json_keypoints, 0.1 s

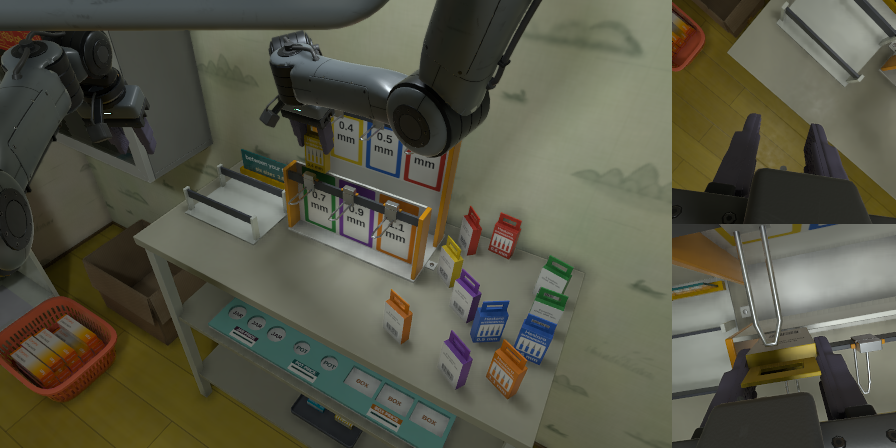R 487 -46 256, 23 -14 -96, -52 -86 1, 51. L 366 271 322, 34 0 -94, 0 -100 0, 40. Base. Camera -356 -109 753, 76 2 -65, 2 -100 -1
{"right": {"points": [459.5, -28.4, 372.0, 505.2, -15.1, 256.2, 468.3, -76.0, 256.6]}, "left": {"points": [325.1, 271.2, 434.9, 366.2, 241.0, 322.2, 366.3, 301.1, 322.2]}, "base": [0.0, 0.0, 0.000]}

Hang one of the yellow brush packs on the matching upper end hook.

{"right": {"points": [461.9, -27.4, 369.8, 507.9, -14.4, 254.3, 472.1, -73.9, 254.3]}, "left": {"points": [325.0, 271.0, 434.7, 366.0, 240.8, 322.0, 366.1, 300.9, 321.9]}, "base": [0.1, 0.1, 0.000]}
